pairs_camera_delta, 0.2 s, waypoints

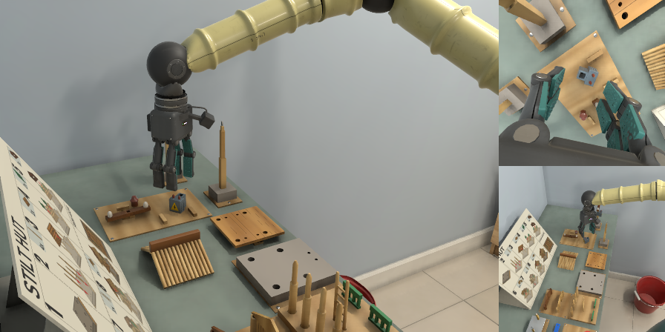R -158 18 1002, -3 91 40, -36 37 -86, 60. Camera 519, 2 -91 -42

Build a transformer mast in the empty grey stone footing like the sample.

position x=+5 y=+5 z=-2 rotation rx=+0.1 ry=+0.9 rz=-0.1 grip=-7
